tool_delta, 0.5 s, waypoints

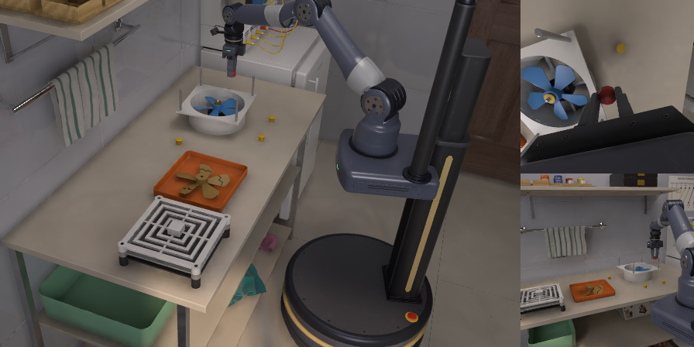R -41 953 1972, -1 100 -1, 25 1 97, 30. Base. Camera 1087, 4 58 81, 100 -7 0

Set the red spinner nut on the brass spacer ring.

R506379485500499502470 B500500500
